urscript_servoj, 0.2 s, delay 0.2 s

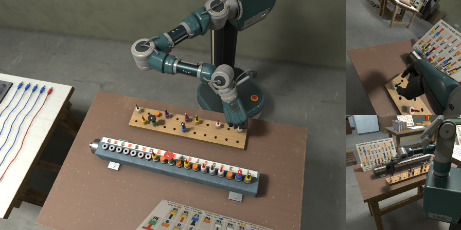R joints 76 90 -74 128 64 -63 63, 459 -311 892, 5 16 -99, 96 -27 0, 16, tips 15 25 124, 15 68 126, 6 43 74, -10 40 66, -22 39 60. Torso joints 574. Base. Camera 808 -673 1874, -47 13 -87, 49 86 -13
servoj([1.3260, 1.5751, -1.2958, 2.2367, 1.1135, -1.1065, 1.1027])
rq_move(213)
set_thumb([0.015, 0.025, 0.124])
set_index([0.015, 0.068, 0.126])
set_middle([0.006, 0.043, 0.074])
set_ring([-0.010, 0.040, 0.066])
set_little([-0.022, 0.039, 0.060])
set_torso([0.574])
set_base([0.000, 0.000, 0.0000])

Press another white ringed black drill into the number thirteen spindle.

servoj([1.2237, 1.5712, -1.3711, 2.2263, 0.9655, -0.9834, 1.1777])
set_index([0.015, 0.068, 0.125])
set_little([-0.021, 0.039, 0.060])
set_base([0.000, 0.000, -0.0002])
